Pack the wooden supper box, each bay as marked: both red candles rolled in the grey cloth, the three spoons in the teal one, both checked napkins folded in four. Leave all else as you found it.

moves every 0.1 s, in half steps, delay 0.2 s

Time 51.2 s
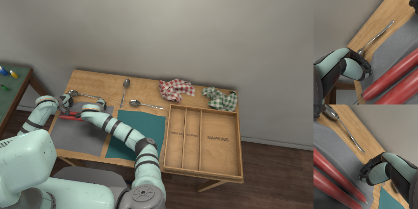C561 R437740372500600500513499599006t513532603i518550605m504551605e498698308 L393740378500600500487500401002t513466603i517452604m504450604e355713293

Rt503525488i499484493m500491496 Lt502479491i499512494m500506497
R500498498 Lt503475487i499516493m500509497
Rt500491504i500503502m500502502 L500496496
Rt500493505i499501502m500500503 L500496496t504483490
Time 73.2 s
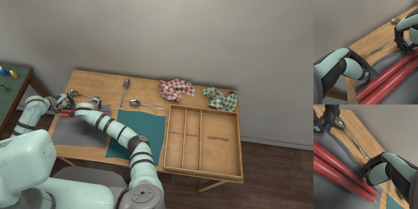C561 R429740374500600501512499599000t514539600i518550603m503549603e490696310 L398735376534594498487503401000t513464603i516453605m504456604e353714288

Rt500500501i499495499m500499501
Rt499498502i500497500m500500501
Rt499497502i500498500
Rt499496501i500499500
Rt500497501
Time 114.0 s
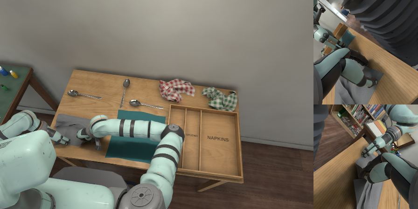C561 R427730328499600500401499512000t510541602i517534601m503547606e523680317 L392740328500600500403500523051t512491605i517428606m503427605e323692282

hold
Lt501505500
Lt501498500i500502500m500501500
L502502498t501485500i500509500m500505500
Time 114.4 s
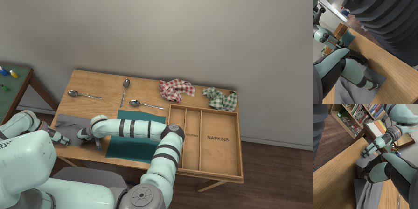C561 R427730328499600500401499512000t510541602i517534601m503547606e523680317 L392740328501600500403501523060t512498605i517425605m503425605e323692282

Lt502473497i500516499m500509499
Lt502468495i500518498m500511499
Lt502473494i500516497m500512498
L504502498t501488497m500511499
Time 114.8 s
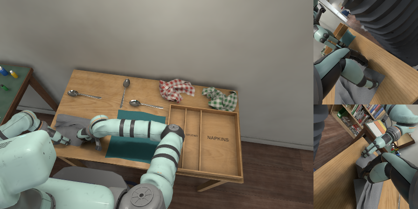C561 R427730328499600500401499512000t510541602i517534601m503547606e523680317 L392740328501600500403501523046t512490605i517433605m503429605e323692282

Lt500500501i500504500
Lt499518504i500490502m500497502
L500498500t499517504i500490503m500494503
Lt499521503i500483502m500487503
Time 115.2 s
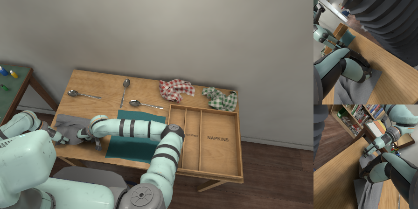C561 R427730328499600500401499512000t510541602i517534601m503547606e523680317 L392741328501600500403501523009t514467600i517448603m503442603e323693282

Lt499520501i500484500m500486501
L502502498t499518500i500485499m500486501
Lt500515499i500496499m500489500
Li500502500
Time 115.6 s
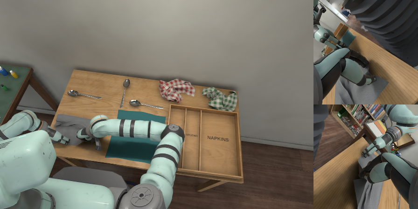C561 R427730328499600500401499512000t510541602i517534601m503547606e523680317 L392740328501600500403501523045t512489604i518429605m503431605e323693282

Lt501501500i500503501m500496500
Lt501485500i500509500m500504500
Lt502472497i500515499m500509499
Lt502466494i500518498m500511499
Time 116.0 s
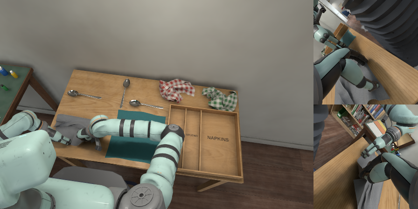C561 R427730328499600500401499512000t510541602i517534601m503547606e523680317 L392740328501600500403501523055t512497604i517429605m503427605e323693282

Lt502473493i500514497m500512498
Lt501489497i500508498m500510499
Lt500502502i500502500m500507501
Lt499507504i500498501
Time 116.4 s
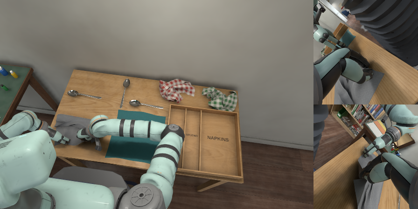C561 R427730328499600500401499512000t510541602i517534601m503547606e523680317 L392741328501600500403501523008t514464599i517447603m503440603e323693282

L502498498t499508503m500500501
Lt499511503i500493502m500496501
Lt499515503i500489502m500491502
Lt499516502i500489501m500490501
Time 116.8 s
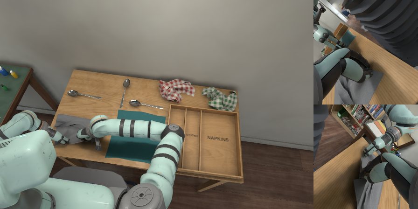C561 R427730328499600500401499512000t510541602i517534601m503547606e523680317 L393741328501600500403501523011t513470602i517447603m504445604e323693282

Lt500516501i500490501m500491501
Lt500514501m500493501
Lt500512501i500499501
Lt500509500i501500500
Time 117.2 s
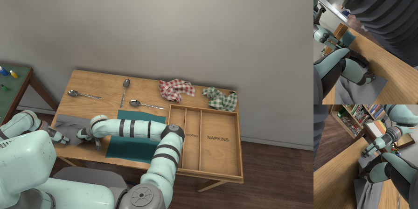C561 R427730328499600500401499512000t510541602i517534601m503547606e523680317 L393740328501600500403501523033t512481604i518436605m503436605e323693282

Li500501500
hold
Lt501500500i500502499
Lt501490500i500506499m500502500
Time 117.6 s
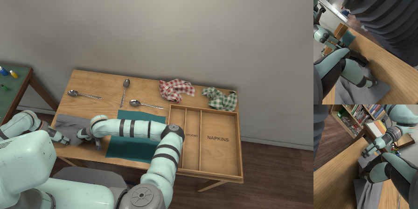C561 R427730328499600500401499512000t510541602i517534601m503547606e523680317 L393740328501600500403501523046t512492604i518434606m504433605e323693282

Lt501481498i500510498m500505499
Lt502475496i499513498m500508499
Lm500507499
Lt501492499i500505500m500505500
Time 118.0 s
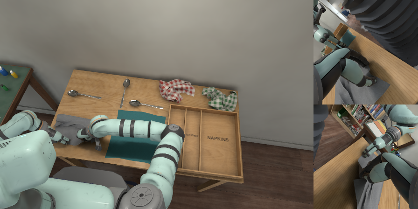C561 R427730328499600500401499512000t510541602i517534601m503547606e523680317 L393740328501600500403501523031t513483604i518441604m504436605e323693282

Lt500501501m500504500
Lt499505502i500499501m500502501
Lt499505502i500499501m500502501
Lt499505502i500498501
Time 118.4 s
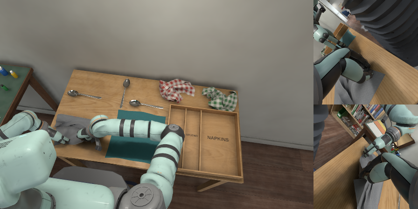C561 R427730328499600500401499512000t510541602i517534601m503547606e523680317 L393741328501600500403501523012t514471602i517449604m504443604e323693282

hold
Lm500501501
hold
Lt500495499i500505499m500503500
L500500500t501485495i500512496m500506498
Lt503476490i499517494m500509497
Li499514494m500508497
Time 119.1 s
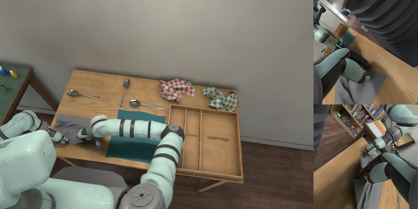C561 R427730328499600500401499512000t510541602i517534601m503547606e523680317 L393740328501600500403501523011t513472603i517449604m504446604e323693282

Lm500507498
Lt502486493i501512495
L502496500t502485493i501513495m500504499
L502494500m500505499
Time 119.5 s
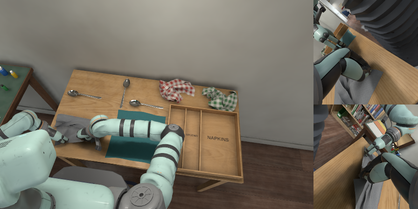C561 R427730328499600500401499512000t510541602i517534601m503547606e523680317 L392741328501600500403501523000t515462600i516455603m503453602e323693282

Lt501483492i497513494m501505499
Li499516493m501506498
Lt503484492
Lt503484492i496515493m500507497
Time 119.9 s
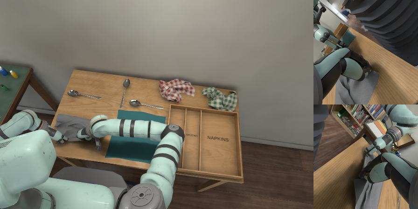C561 R427730328499600500401499512000t510541602i517534601m503547606e523680317 L393740328501600500403501523000t513461600i519455604m503454603e323693282

Lt504485492i499517492
hold
Lt504484492m501509496
Lt504484492
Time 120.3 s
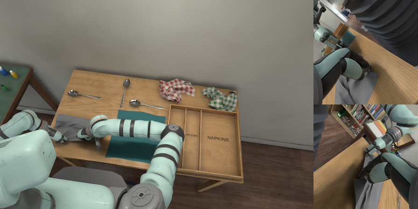C561 R427730328499600500401499512000t510541602i517534601m503547606e523680317 L393740329501600500403501523000t512459600i518456604m503453604e323693282

hold
Li498517492
L502494498
R502494500 L500488500
R504492500 L500482502i499518491m500509496
R504492500 L502478502t505483491
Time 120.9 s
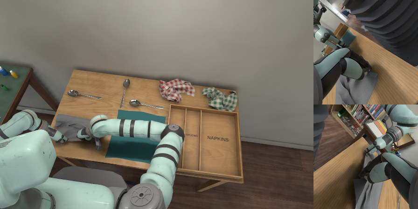C561 R427730328499600500401499512000t510541602i517534601m503547606e523680317 L393740329501600500403501523000t511459600i517455605m504453605e323693282

R504492500 L502474504
R506490501 L500470504m500510495
R506488503 L499470506
R506488503 L501472506
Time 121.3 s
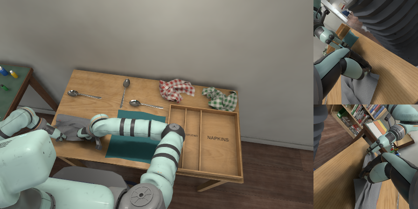C561 R428729329499600500401499512000t510541602i517534601m503547606e524679317 L392734330501600500403501523000t511459600i517455605m503453605e321689285

R506488503 L501472508500498500500
R507486507 L501472514500494500500
R509484511 L500472520500492500500
R511482513 L502472524500490502500
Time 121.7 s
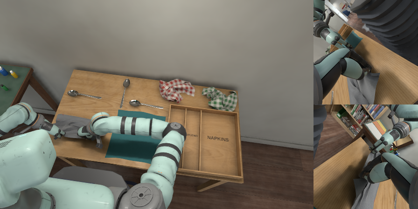C561 R429726330499600500401499512000t510541602i517534601m503547606e525677318 L392729333501600500402501521000t511459600i517455605m502453605e320686288

R511482513 L502474524500490502500
R509484513 L502476520502492500500e503498512
R507488509 L501484514502492500500
L499492506
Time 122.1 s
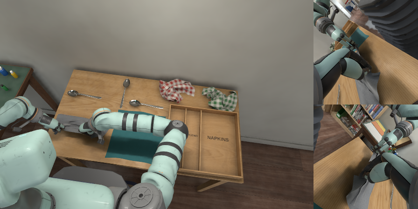C561 R431723333499600500401499512000t510543601i517534601m503548606e526675319 L393724338500600499401500515000t511459600i517455605m502453605e320684291

hold
hold
hold
R505494510496500502500 L501494510496500502500
R508490525490500501500 L502490524490500503500
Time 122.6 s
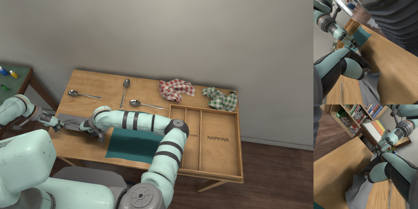C561 R431723334499600500401499512000t510544601i517534601m503548606e526674319 L393723339501600500401501513000t511459600i517455605m502453605e320684292

R509488535488500501500 L503486536488500503500
R508488541488500501500 L502486540488500503500
R508488541488502501500 L502488540490500503500
R509490539488502501500 L504490541490500501500
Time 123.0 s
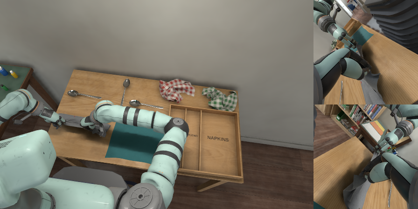C561 R432721339498600494401499512000t510544600i517534601m503548606e526672320 L393721344499600493401500513000t511459600i517455605m502453605e323682299

R509498537490500501500 L505496539490498501500
R509504537490500501500 L503502536490498503500
R509508535488500501500 L503506536488500503500
R509512533488500501500 L503510536488500503500
